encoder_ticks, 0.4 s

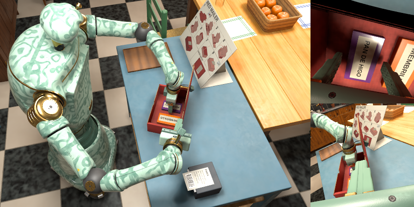R joints 62 40 -24 82 143 -92 -29, 598 -191 272, 15 95 -27, 99 -16 -1, 0. L joints 93 15 -97 74 113 -94 80, 565 61 34, -1 0 -100, -16 -99 0, 73. Torso joints 237. Base. Camera 558 -774 1213, -6 58 -82, 100 9 -1
2754,2502,1775,2981,3674,997,1717,0,3111,2215,942,2892,3330,977,2957,73,237,0,0,2048

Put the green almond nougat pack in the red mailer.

2755,2501,1774,2982,3673,997,1718,0,3215,2307,969,3011,3446,876,2950,73,237,0,0,2048
